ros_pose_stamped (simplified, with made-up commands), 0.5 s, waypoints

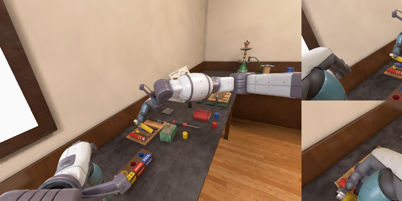R 845 -152 159, 28 55 -79, 60 -74 -30, 21, tips 22 37 153, 33 79 155, 9 79 154. L 647 228 265, 27 -38 -89, -86 32 -40, 119, tips 22 14 152, 30 -130 154, 6 -130 154. Base. Camera 327 346 592, 59 -70 -40, -79 -61 -10
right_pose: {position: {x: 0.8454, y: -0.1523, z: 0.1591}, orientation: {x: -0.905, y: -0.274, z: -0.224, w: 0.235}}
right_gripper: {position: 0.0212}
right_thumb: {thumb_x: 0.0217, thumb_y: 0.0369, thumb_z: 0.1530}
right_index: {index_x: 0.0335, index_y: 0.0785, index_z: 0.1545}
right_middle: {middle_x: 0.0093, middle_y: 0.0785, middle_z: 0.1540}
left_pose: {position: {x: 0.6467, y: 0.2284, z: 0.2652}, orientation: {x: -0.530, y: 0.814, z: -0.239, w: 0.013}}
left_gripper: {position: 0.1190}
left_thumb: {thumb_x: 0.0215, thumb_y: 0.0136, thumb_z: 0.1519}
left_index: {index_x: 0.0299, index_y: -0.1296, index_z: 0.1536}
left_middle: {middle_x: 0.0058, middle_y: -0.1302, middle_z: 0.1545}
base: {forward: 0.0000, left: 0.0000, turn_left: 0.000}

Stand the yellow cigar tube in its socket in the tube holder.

right_pose: {position: {x: 0.7838, y: -0.0265, z: 0.1765}, orientation: {x: -0.732, y: -0.413, z: -0.387, w: 0.380}}
right_gripper: {position: 0.0064}
right_thumb: {thumb_x: 0.0224, thumb_y: 0.0479, thumb_z: 0.1503}
right_index: {index_x: 0.0332, index_y: 0.0741, index_z: 0.1535}
right_middle: {middle_x: 0.0089, middle_y: 0.0738, middle_z: 0.1527}
left_pose: {position: {x: 0.6467, y: 0.2285, z: 0.2644}, orientation: {x: -0.530, y: 0.814, z: -0.238, w: 0.013}}
